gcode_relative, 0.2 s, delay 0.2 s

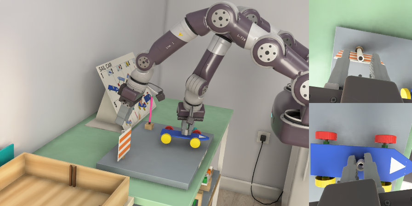R 452 -22 86, 16 -37 -92, -92 -39 0, 15. L 629 204 168, 31 0 -95, 1 -100 0, 36. Base. Camera 153 1425 642, 28 -91 -30, -95 -31 9

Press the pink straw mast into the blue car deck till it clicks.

T1 G91 G1 X0.0 Y0.0 Z0.0 A0.0 B0.0 C0.0 S0.0
T2 G91 G1 X-0.1 Y-2.4 Z-10.3
